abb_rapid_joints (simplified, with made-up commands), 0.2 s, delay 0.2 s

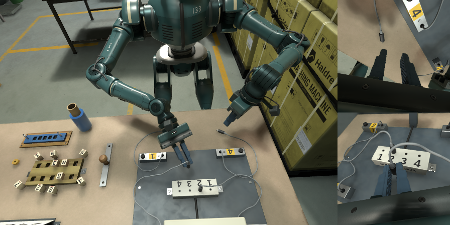R joints 71 26 -83 85 -151 41 54, 655 -24 880, 77 38 -51, 44 -90 0, 11. L joints 78 37 -69 85 -86 90 88, 520 143 916, -3 -33 -94, 67 -71 22, 27. Torso joints 323. Base. Camera 956 -38 1493, -65 -5 -76, 2 100 -9
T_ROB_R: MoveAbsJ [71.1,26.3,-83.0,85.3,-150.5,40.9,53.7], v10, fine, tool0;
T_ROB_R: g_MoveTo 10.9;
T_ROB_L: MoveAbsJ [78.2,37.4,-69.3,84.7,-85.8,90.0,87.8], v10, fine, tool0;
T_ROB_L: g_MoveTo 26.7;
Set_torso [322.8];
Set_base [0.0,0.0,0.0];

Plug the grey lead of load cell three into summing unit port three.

T_ROB_R: g_MoveTo 0.5;
T_ROB_L: MoveAbsJ [74.3,36.6,-69.4,78.2,-79.6,92.2,92.8], v150, fine, tool0;
Set_base [0.0,-0.2,0.0];
